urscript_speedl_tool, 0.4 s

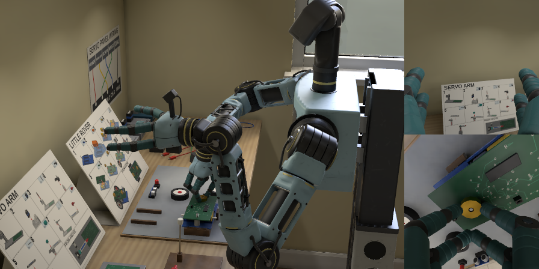R -7 900 1752, -14 98 13, -70 0 -71, 18, tips 18 -17 130, 19 17 131, -19 5 126, -19 -5 126. L -161 495 1276, -93 7 37, 37 -3 93, 112, tips 19 66 131, 19 -66 131, -19 -66 131, -19 66 131. Base. Camera 980, 0 37 93, 100 0 0

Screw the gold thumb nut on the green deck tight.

speedl(in_tool([0.005, -0.016, 0.001, 0.20, 0.00, 0.96]), a=5) # right
rq_move(247) # right
set_thumb([0.002, 0.008, -0.004]) # right
set_index([0.000, -0.007, -0.006]) # right
set_middle([0.000, -0.005, -0.003]) # right
set_ring([0.000, 0.005, -0.001]) # right
speedl(in_tool([0.000, 0.000, 0.000, 0.00, 0.00, 0.00]), a=5) # left
rq_move(0) # left
set_thumb([0.000, 0.000, 0.000]) # left
set_index([0.000, 0.000, 0.000]) # left
set_middle([0.000, 0.000, 0.000]) # left
set_ring([0.000, 0.000, 0.000]) # left
set_base([0.000, 0.000, 0.000])
